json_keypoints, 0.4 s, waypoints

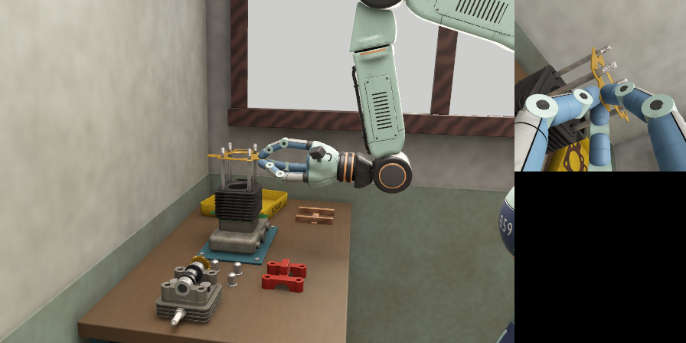R 528 -145 196, 98 -21 2, -19 -83 53, 0, tips 0 -7 146, 8 4 147, -6 3 145. Base. Camera 520 792 411, 2 -97 -25, -100 -3 1
{"arm": {"points": [410.5, -119.4, 193.8, 529.6, -136.9, 190.7, 525.8, -153.4, 201.4], "thumb": [0.0, -6.7, 145.8], "index": [7.7, 4.1, 146.6], "middle": [-5.8, 2.5, 145.4]}, "base": [0.0, 0.0, 0.000]}

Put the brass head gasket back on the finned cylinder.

{"arm": {"points": [412.0, -120.7, 161.7, 531.2, -137.7, 158.8, 527.1, -155.3, 170.0], "thumb": [0.0, 4.6, 138.7], "index": [-10.0, -5.7, 135.8], "middle": [8.7, -4.8, 135.8]}, "base": [0.1, 0.0, 0.000]}
